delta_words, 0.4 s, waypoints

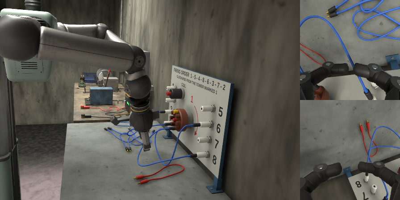R -1 344 809, 11 92 39, -26 -35 90, 24, tips 0 -22 129, 23 100 131, 0 20 130, -23 100 131. L -23 391 1400, 15 95 -27, 26 22 94, 6, tips 0 14 127, 23 -100 131, 0 -10 127, -23 -100 132. Base. Camera 602, 1 23 97, 100 -6 0

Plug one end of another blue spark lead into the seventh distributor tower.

R right 1 open 1t500500500i500503498m500500500r500503497 L left 69 down 38 near 20 tipaway 6 cw 28 tipright 2 open 11t500504502i500498498m500493503r500496497 B500500500
